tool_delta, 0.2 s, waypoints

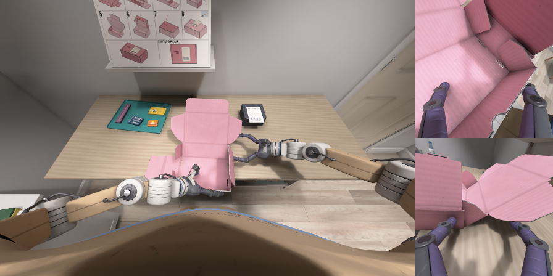R 141 569 330, -89 36 27, 23 -15 96, 100, tips 0 -59 145, 0 58 147. L 1 595 171, 59 74 31, 69 -27 -67, 126, tips 0 73 147, 0 -74 147. Base. Head 0 56. Camera 1472, 0 83 56, 100 0 0

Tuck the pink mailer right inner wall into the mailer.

R511490501502507485499t500501500i500500500 L492497505497499495500t500498501i500501500
